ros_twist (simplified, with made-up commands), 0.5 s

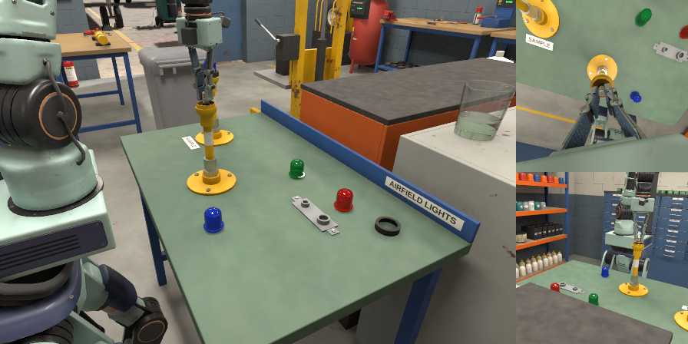R 396 237 1080, 1 1 -100, 54 -84 0, 13. Base. Camera 108 -612 1335, 41 77 -49, 88 -47 0

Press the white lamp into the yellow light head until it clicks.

twist: {linear: {x: 0.001, y: 0.000, z: -0.014}, angular: {x: 0.00, y: 0.00, z: 0.00}}
gripper: {position: 0.000}
cmd_vel: {linear: {x: 0.000, y: 0.000}, angular: {z: 0.000}}
